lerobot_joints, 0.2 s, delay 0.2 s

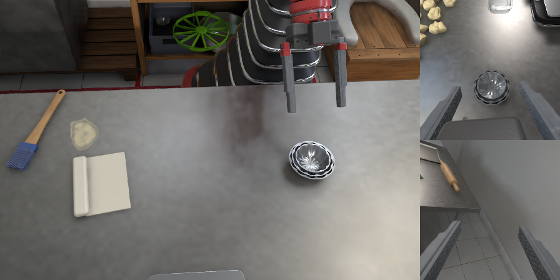R joints 2 7 -3 29 49 -28 121, 647 67 303, 55 78 -29, 83 -45 33, 80. L joints 101 0 29 33 41 -23 32, 6 650 129, -8 71 -70, 99 11 0, 80. Torso joints 752. Camera 235 1099 642, -6 -59 -80, -100 6 2
{"right_j1.pos": 2.4, "right_j2.pos": 6.8, "right_j3.pos": -3.1, "right_j4.pos": 28.7, "right_j5.pos": 49.3, "right_j6.pos": -27.7, "right_j7.pos": 121.4, "right_grip.pos": 100, "left_j1.pos": 100.7, "left_j2.pos": -0.2, "left_j3.pos": 29.2, "left_j4.pos": 32.7, "left_j5.pos": 41.2, "left_j6.pos": -23.3, "left_j7.pos": 31.7, "left_grip.pos": 100, "t1.pos": 752.3}

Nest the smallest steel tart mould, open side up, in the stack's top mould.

{"right_j1.pos": 2.4, "right_j2.pos": 6.9, "right_j3.pos": -3.1, "right_j4.pos": 28.7, "right_j5.pos": 49.3, "right_j6.pos": -27.7, "right_j7.pos": 121.4, "right_grip.pos": 100, "left_j1.pos": 102.9, "left_j2.pos": -0.1, "left_j3.pos": 29.3, "left_j4.pos": 33.4, "left_j5.pos": 42.3, "left_j6.pos": -23.8, "left_j7.pos": 31.7, "left_grip.pos": 100, "t1.pos": 752.3}
